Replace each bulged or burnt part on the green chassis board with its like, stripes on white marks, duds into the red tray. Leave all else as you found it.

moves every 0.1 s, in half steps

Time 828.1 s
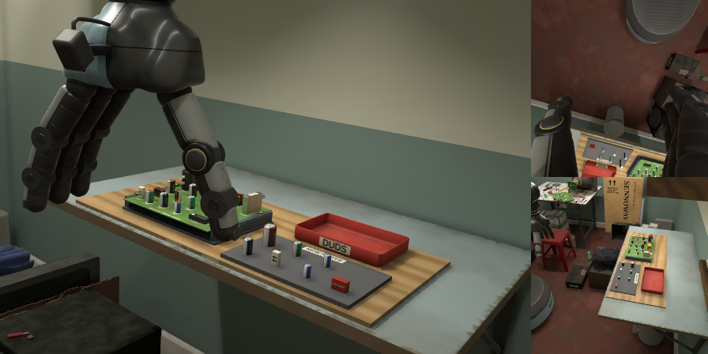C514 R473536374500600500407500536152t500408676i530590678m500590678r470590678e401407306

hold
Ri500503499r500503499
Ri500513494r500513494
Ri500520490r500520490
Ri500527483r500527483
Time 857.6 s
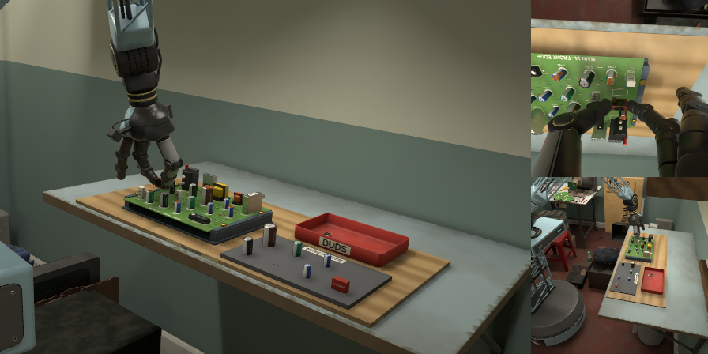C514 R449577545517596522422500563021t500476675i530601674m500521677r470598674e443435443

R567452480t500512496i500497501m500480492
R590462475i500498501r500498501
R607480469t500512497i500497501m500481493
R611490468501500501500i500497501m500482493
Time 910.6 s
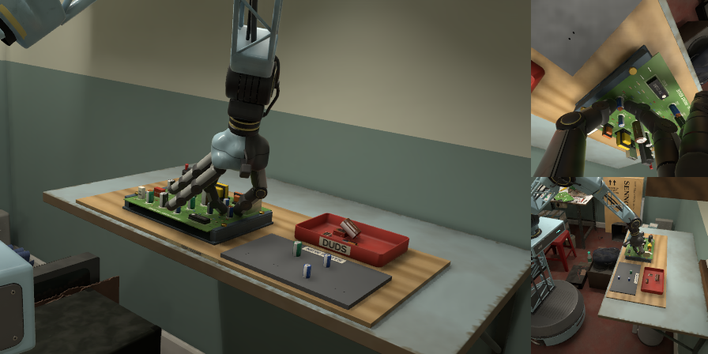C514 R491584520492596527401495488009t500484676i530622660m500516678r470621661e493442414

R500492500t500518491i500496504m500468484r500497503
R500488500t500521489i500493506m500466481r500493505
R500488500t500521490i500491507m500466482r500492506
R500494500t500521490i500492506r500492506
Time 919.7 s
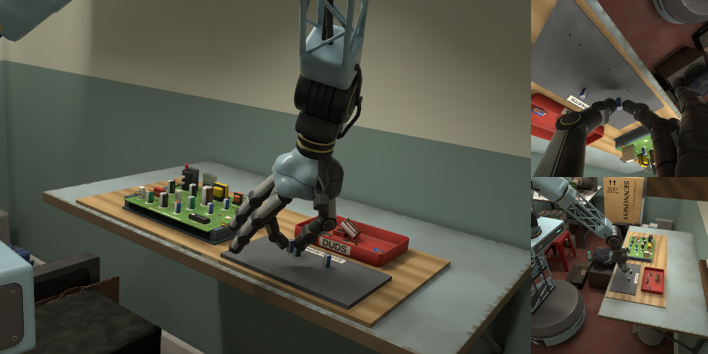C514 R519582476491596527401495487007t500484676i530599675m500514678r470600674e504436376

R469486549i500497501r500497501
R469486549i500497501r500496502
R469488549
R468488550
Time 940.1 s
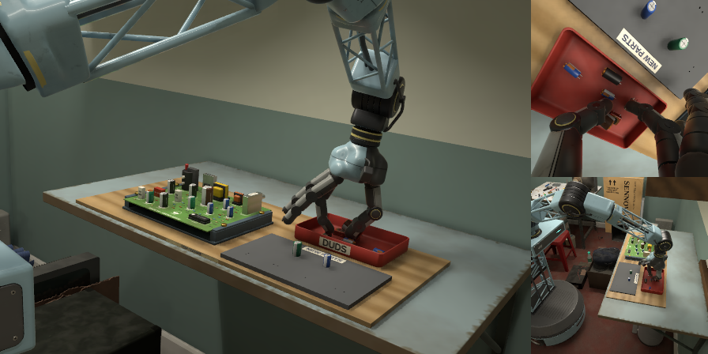C514 R547588512486599500401486506020t500477676i530611668m500521678r470610668e511470418

R496478490i500506496r500505496
R492470474500502497500i500508493r500510493
R487468455i500510492r500511492
R479474429500500494500i500509493r500508494
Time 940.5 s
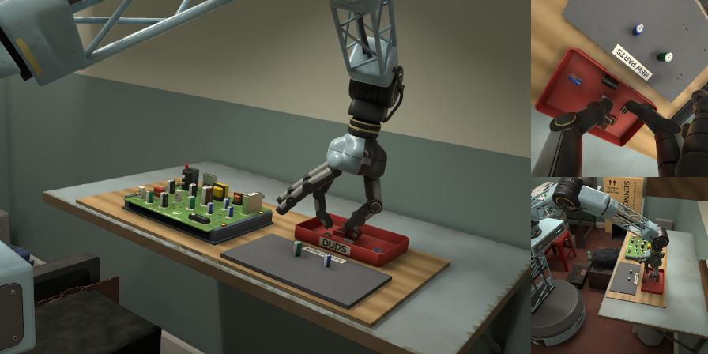C514 R545582505488599501401488506021t500477676i530620661m500521678r470621660e510463413

R476480412500500494500r500504496
R471488403499500493500i500503498e483426430
R471492403497500494500r500503497
R473498415499500496500
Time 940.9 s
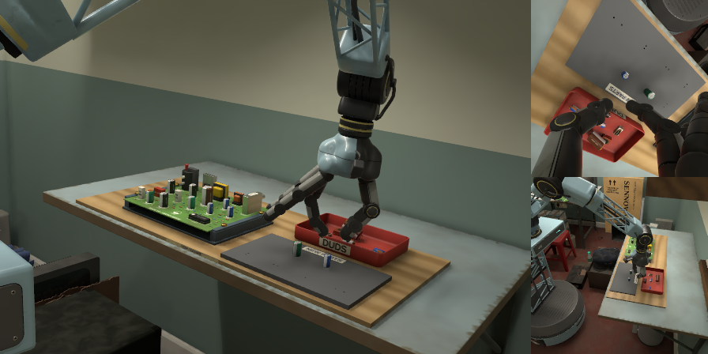C514 R540580486493600500400493506021t500477676i530625657m500521678r470621661e507448400

R480500430499500496500r500505496
R485504450r500505496
R489508469r500503497
R495506486
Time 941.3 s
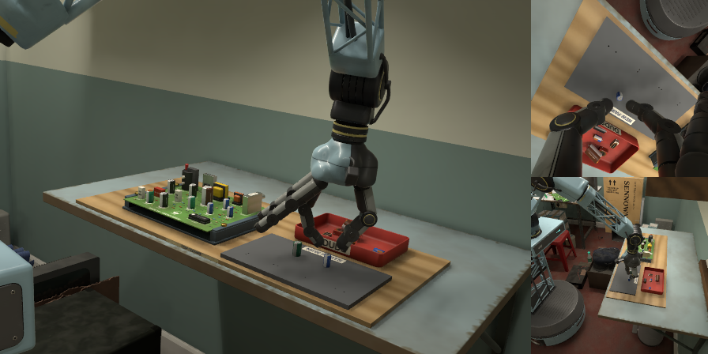C514 R537582477495600500400495506021t500477676i530624657m500521678r470623658e504441394

hold
R500500500r500503497
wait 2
R499510501
R499520501
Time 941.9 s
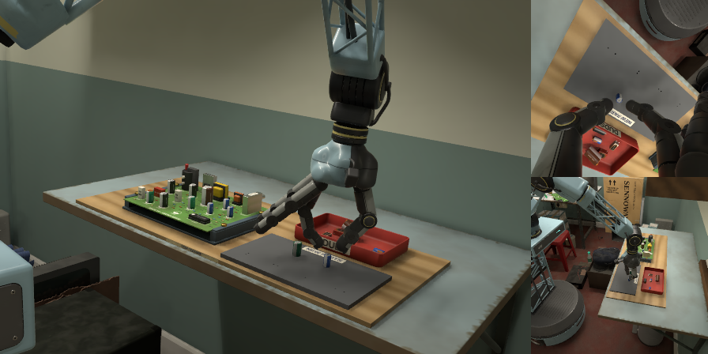C514 R537582477495600500400495506021t500477676i530624657m500521678r470622659e504442394

R499528501
R501528501t500501500m500498500r500503498
R500524500t500505500m500495500
R500516500m500495500
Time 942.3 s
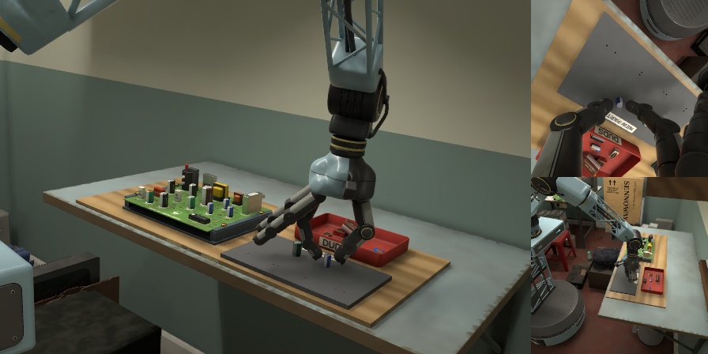C514 R537588477494600500400494506018t500478676i530624657m500519678r470624658e506445396

Rt500505500m500495500
R500502500t500505500m500495500
R500500500t500505500m500494500
Rt500502499m500496498r500499501
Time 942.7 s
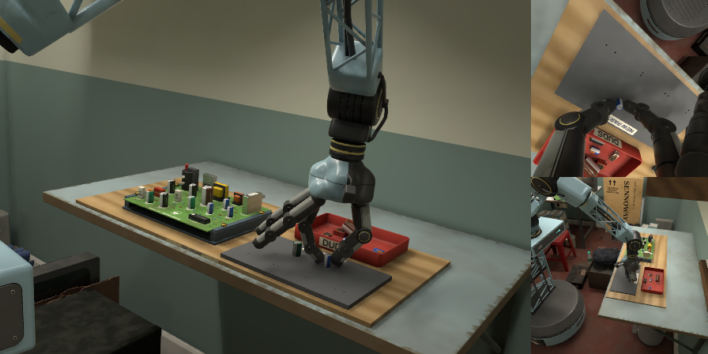C514 R537589477495600500400495506009t500483676i530624657m500515679r470625657e506445396

Rt500504498i500497502m500491496r500495504
Rt500507496i500493506m500487493r500493506
Ri500493506m500488495r500492506
R500496500t500508497i500492506m500487495r500492506
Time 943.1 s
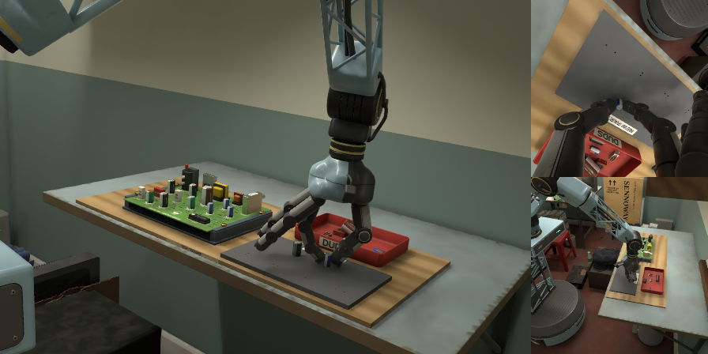C514 R537589477495600500400495506008t500483675i530619662m500514678r470618662e506445396

R500488500i500492506r500492506
R494474503i500492506r500492505
R486460508i500492505r500492505
R467454521i500492505r500492505
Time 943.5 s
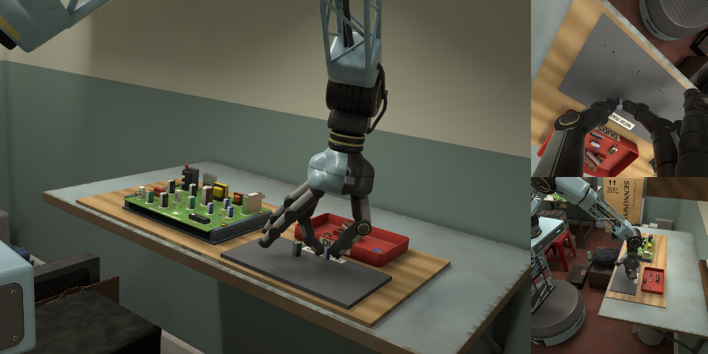C514 R536584478495600500400495506007t500483675i530609669m500514678r470608669e504442395

R444458534r500492505
R424468545i500494503r500492504
R414478552r500492504
R411486555
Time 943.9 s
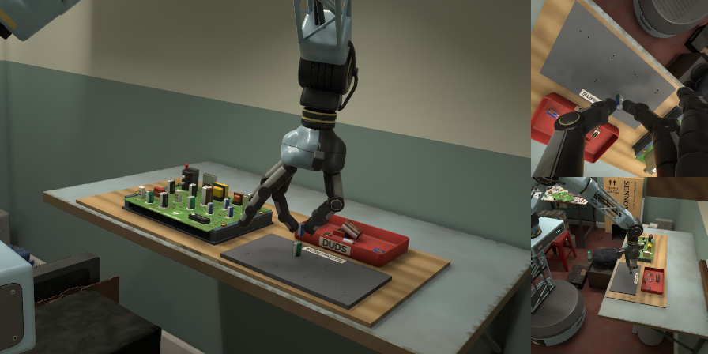C514 R522577486495600500400495506007t500483675i530601674m500514678r470598674e497437399

R411492555i500496502r500496502
R410494554
R410496554i500496502
R409496555
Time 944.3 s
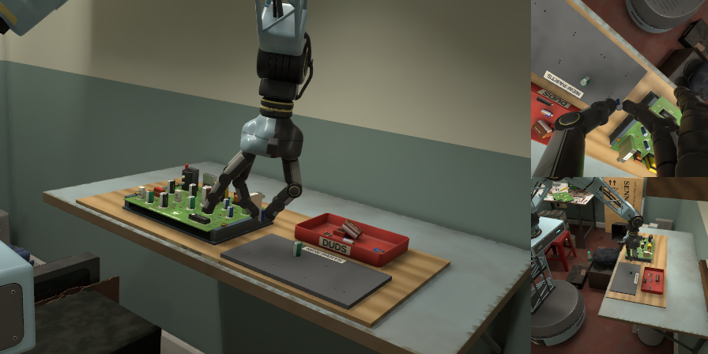C514 R504576497495600500400495506007t500483675i530597675m500514678r470595676e490435408

R409496555
R409496555
R410496554
R411496555
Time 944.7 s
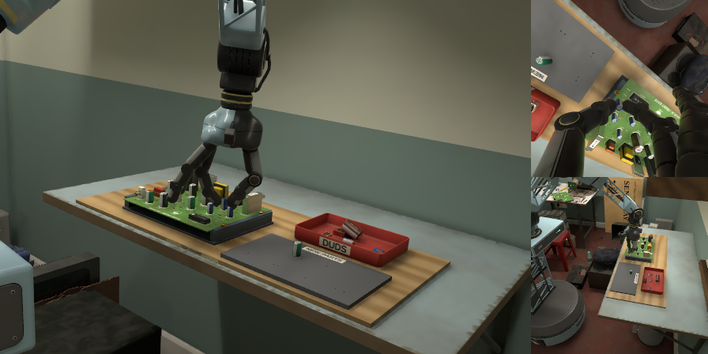C514 R485575508495600500400495507007t500483675i530596676m500514678r470595676e483435417

R411496555
R416496551
R427496543
R446496533
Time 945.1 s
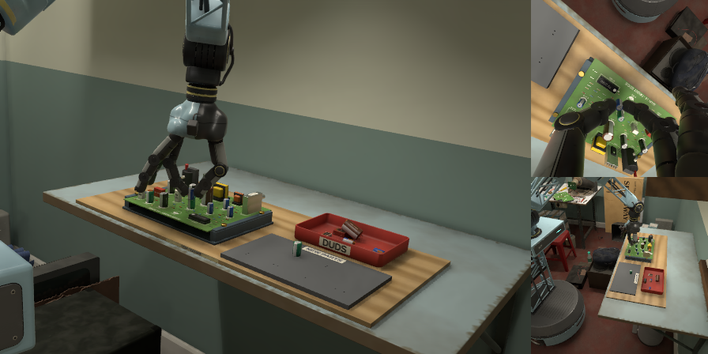C514 R468574518495600500400495506007t500483675i530596676m500514678r470595676e475436426

R461498523
R477500514
hold
hold
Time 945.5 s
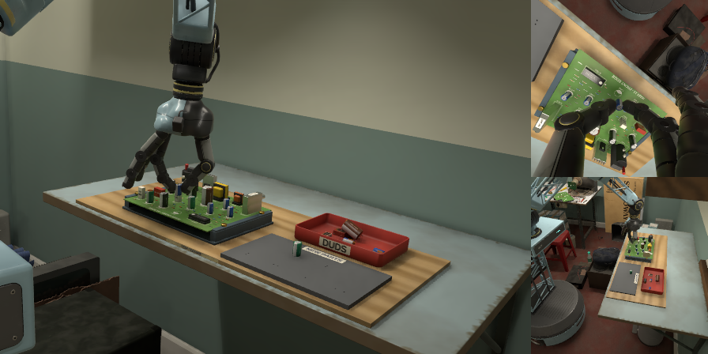C514 R462574521495600500400495506007t500483675i530596676m500514678r470595676e473437428

R500500500
hold
hold
R500510497
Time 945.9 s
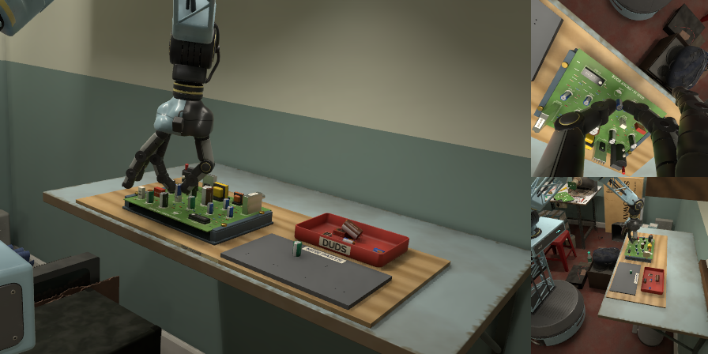C514 R462574521494600500400494506007t500483675i530596676m500514678r470595676e473437428

R500522497
R500532497
R500532500501500499500
R500524500
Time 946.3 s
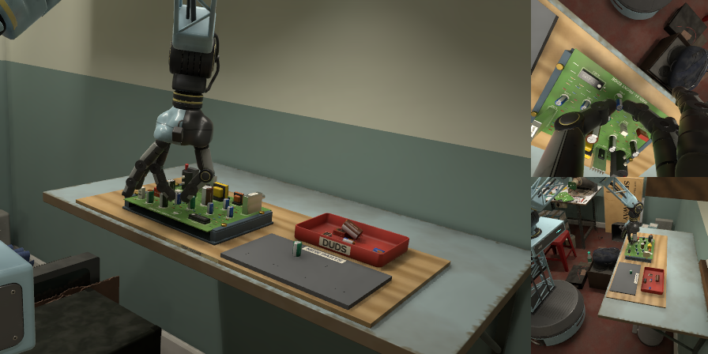C514 R463580521495600500400495506007t500483675i530596676m500514678r470595676e474439430

R499516499
R501510499
R501508499
R500506500
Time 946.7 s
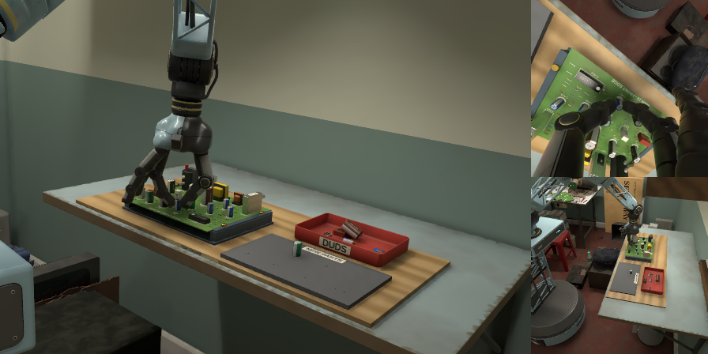C514 R463582521495600501400495506007t500483675i530596676m500514678r470595676e474440431

R500506500
hold
hold
hold
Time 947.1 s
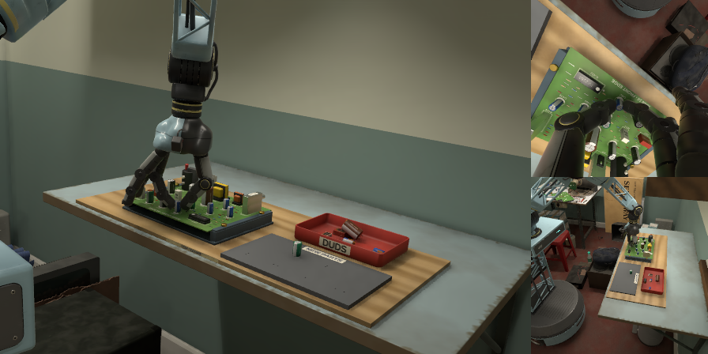C514 R462583521495600501400495506007t500483675i530596676m500514678r470595676e474440432

R500506500t500513495i500501499m500480491r500502499
R500510500t500518492m500472486
R500514500i500500499r500501500
R499516499i500499500m500472486
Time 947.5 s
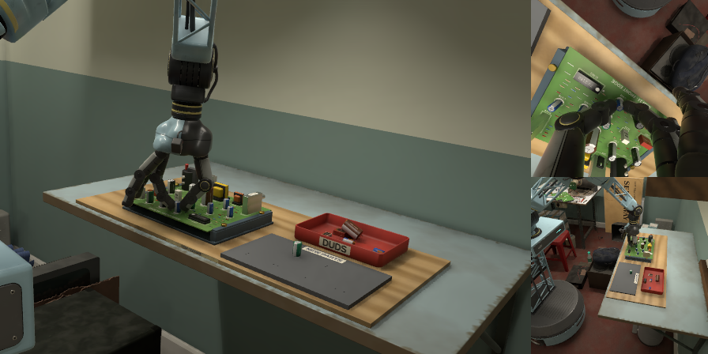C514 R463584521495600501400495506006t500484675i530596675m500514677r470596676e474441432

R499516499i500499501r500499501
Ri500499501r500498500
hold
hold
R501508499
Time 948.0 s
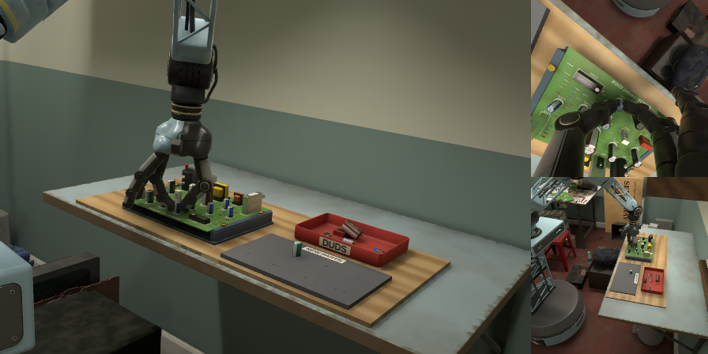C514 R462584521495600501400495506006t500484674i530595676m500514677r470594676e474441432

R501504499
R500500500
R499496499
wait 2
Rt500513495m500478490
R500500500t500505498m500492497
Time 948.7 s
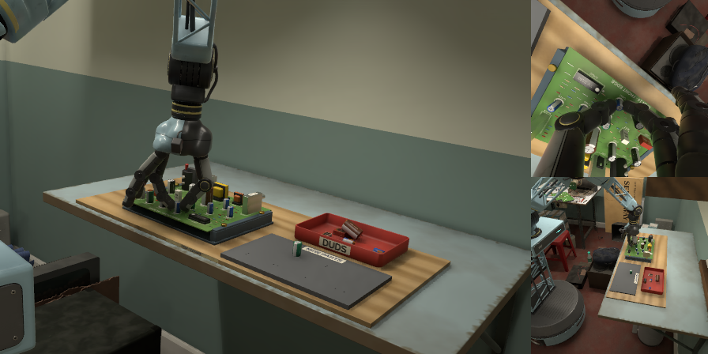C514 R462584521495600501400495506008t500483675i530595676m500514678r470594676e474441432

Rt500499500m500501500
hold
Rt500499500
Rm500500499
Rt500497500i500502499m500503500r500502499
Rt500496500m500505500
Rm500504500
Ri500512493r500512494
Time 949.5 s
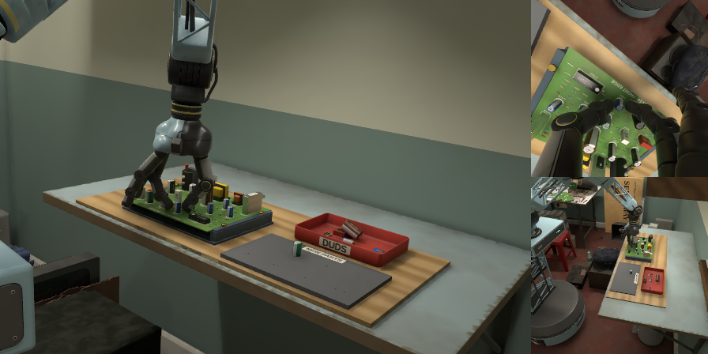C514 R462584521495600501400495506017t500479675i530597675m500520678r470596675e474441432

R501494499i500519489r500516491
R501482499t500499500i500520488r500520488
R497466503500498500500t500498500i500516489m500502500r500517489
R491452508499494499500t500498500i500509492r500512491
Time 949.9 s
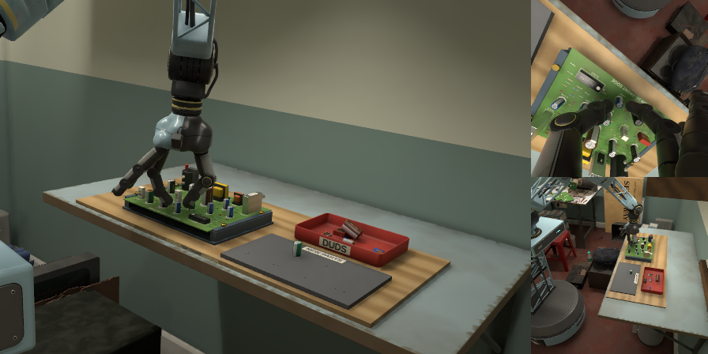C514 R462581521495600501400495506020t500477675i530619662m500521678r470618663e473439431

R473452524499488499500i500505495r500506495
R447466543500478500500i500504496r500502498
R435486554500472500500i500505496r500503497
R438502551499472499500r500505496
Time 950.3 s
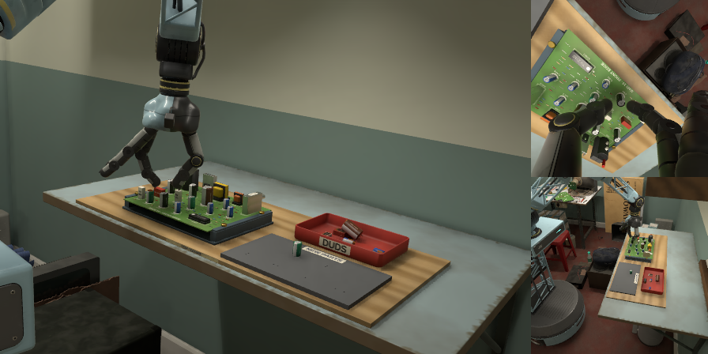C514 R454574528495600500400495492023t500476675i530621660m500522678r470621661e470439434

R453506540499478499500i500504496
R464506529501484499500
R478504518i500501499
R490500507503496500500
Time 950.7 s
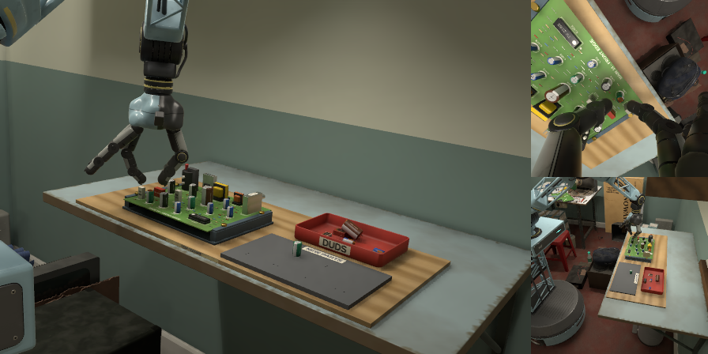C514 R446575535497600499402497481023t500476675i530625657m500522678r470623659e467443440

hold
R501500499
hold
R500502500
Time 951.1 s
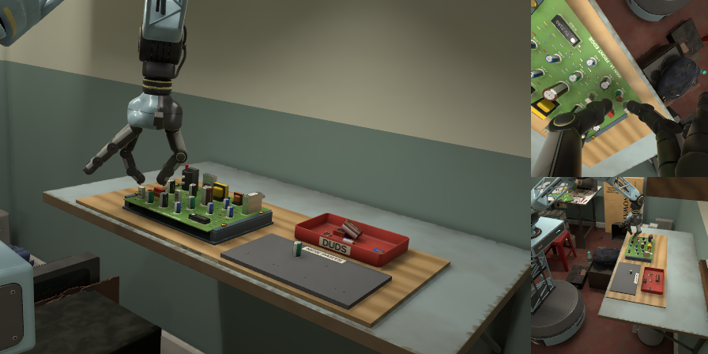C514 R445575535496600500402496480023t500476675i530625657m500522678r470623659e467443440

R501512499
R500524497497500500500
R500532497
R500532500t500501500m500499500r500502498
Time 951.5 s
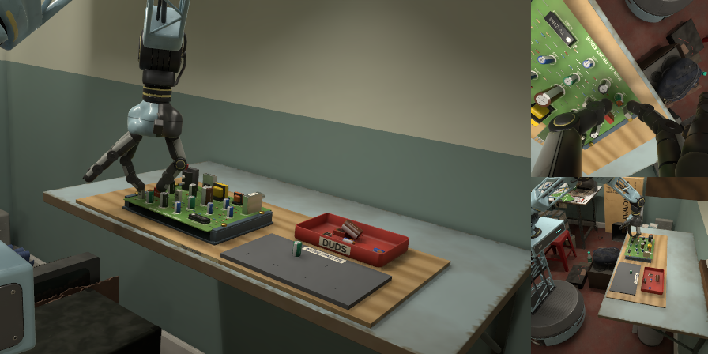C514 R446580535496600498402496480023t500476675i530625657m500522678r470623659e467445441

R500524500t500504500m500496500
R500516500
R500508500t500504500m500496500
Rt500504500m500496500
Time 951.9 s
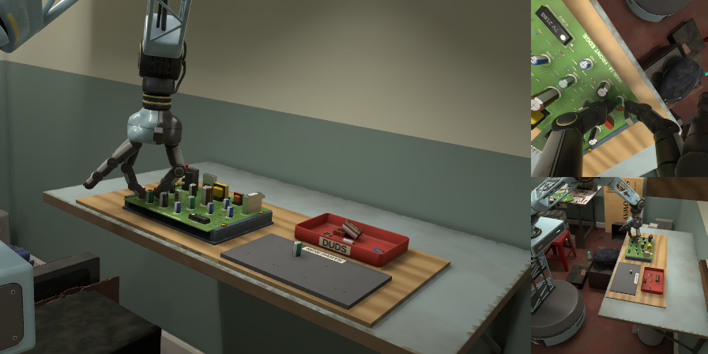C514 R445583535496600499402496480014t500480675i530625657m500518678r470622659e468447443

Rt500504500m500496500
Rt500501500m500501500
R500496500t500507497i500497503m500487495r500501499
R500492500t500516493i500493506m500473487r500497502
R500490500t500523488i500493506m500463479r500493505
R500490500t500523489i500492506m500465481r500492506
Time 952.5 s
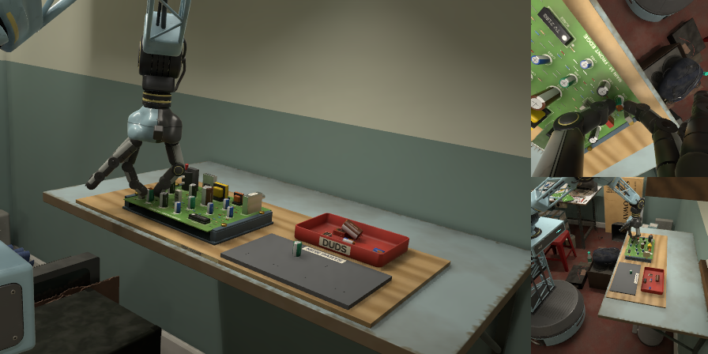C514 R446581535496600499402496480009t500483675i530619662m500515677r470616665e467447442

R500494500t500523489i500492506m500465481r500495504
Ri500492506r500498501
Ri500492505
Ri500492505r500500499
